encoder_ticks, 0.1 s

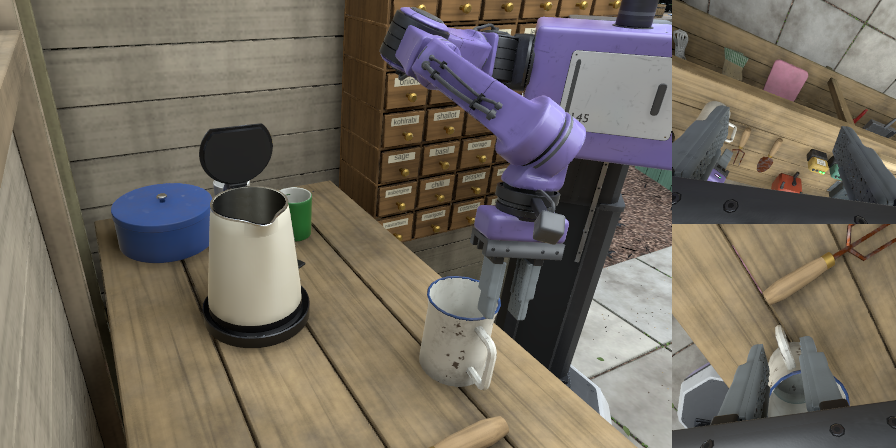R joints 106 28 67 74 75 85 -5, 640 -159 973, 20 -1 -98, 41 -91 9, 30. L joints 152 55 70 118 -16 -110 65, 380 162 1220, 21 -13 -97, 53 85 0, 94. Torso joints 751. Camera 1189 -200 1360, -83 -27 -48, -33 95 3
3253,2363,2812,2890,2900,3012,1986,30,3779,2669,2846,3395,1861,802,2790,94,751

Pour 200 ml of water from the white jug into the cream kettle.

3269,2356,2783,2980,2768,2956,2287,30,3779,2669,2845,3394,1860,802,2790,94,751
